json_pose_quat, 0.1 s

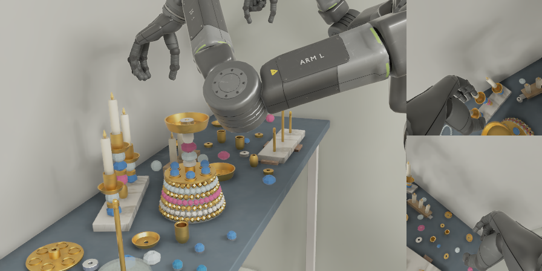R 437 -360 391, 0 1 -100, 100 1 0, 31, tips 15 15 124, 15 78 126, 6 44 74, -10 40 66, -21 39 60. L 558 100 316, 0 0 -100, -100 0 0, 47, tips 15 -16 124, 21 -78 126, 4 -78 125, -12 -79 122, -27 -81 109. Base. Camera 93 1053 518, 34 -89 -32, -94 -34 -5
{"right": {"position": [0.437, -0.360, 0.391], "rotation": [0.004, -0.704, -0.710, -0.002], "gripper": 0.031, "thumb": [0.015, 0.015, 0.124], "index": [0.015, 0.078, 0.126], "middle": [0.006, 0.044, 0.074], "ring": [-0.010, 0.040, 0.066], "little": [-0.021, 0.039, 0.060]}, "left": {"position": [0.558, 0.100, 0.316], "rotation": [0.001, 0.707, -0.707, 0.000], "gripper": 0.047, "thumb": [0.015, -0.016, 0.124], "index": [0.021, -0.078, 0.126], "middle": [0.004, -0.078, 0.125], "ring": [-0.012, -0.079, 0.122], "little": [-0.027, -0.081, 0.109]}, "base": [0.000, 0.000, 0.000]}

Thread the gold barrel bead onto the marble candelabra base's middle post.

{"right": {"position": [0.436, -0.360, 0.391], "rotation": [0.004, -0.704, -0.710, -0.003], "thumb": [0.015, 0.014, 0.124], "index": [0.015, 0.079, 0.126]}, "left": {"position": [0.557, 0.100, 0.317], "rotation": [0.000, 0.707, -0.707, 0.001], "gripper": 0.048, "thumb": [0.015, -0.015, 0.124], "little": [-0.028, -0.082, 0.109]}, "base": [0.030, 0.023, -0.047]}
